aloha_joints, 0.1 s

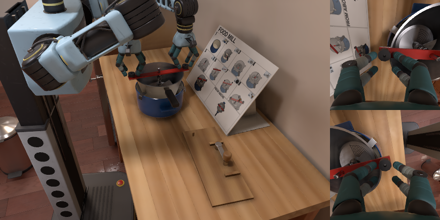R joints 119 7 -100 118 -66 72 106, 269 48 182, 0 0 -100, -100 2 0, 33, tips 19 -25 131, 19 25 132, -19 24 131, -19 -24 131. L joints 97 31 -91 95 -84 92 -101, 477 93 182, 0 0 -100, -97 -25 0, 33, tips 19 25 131, 19 -24 131, -19 -24 131, -19 24 131. Torso joints 730. Base. Camera 319 -849 680, 7 79 -61, 100 -9 0
[1.696, 0.540, -1.587, 1.663, -1.462, 1.610, -1.760, 0.29, 0.019, 0.025, 0.131, 0.019, -0.024, 0.131, -0.019, -0.024, 0.131, -0.019, 0.024, 0.131, 2.081, 0.124, -1.752, 2.060, -1.159, 1.251, 1.844, 0.30, 0.019, -0.025, 0.131, 0.019, 0.025, 0.132, -0.019, 0.024, 0.131, -0.019, -0.024, 0.131, 0.730, 0.000, 0.000, 0.000]

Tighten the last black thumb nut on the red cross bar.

[1.711, 0.539, -1.600, 1.697, -1.447, 1.599, -1.061, 0.29, 0.019, 0.025, 0.131, 0.019, -0.024, 0.131, -0.019, -0.024, 0.131, -0.019, 0.024, 0.131, 2.008, 0.137, -1.693, 2.097, -1.217, 1.312, 1.255, 0.29, 0.019, -0.025, 0.131, 0.019, 0.024, 0.132, -0.019, 0.024, 0.131, -0.019, -0.024, 0.131, 0.730, 0.000, 0.000, 0.000]
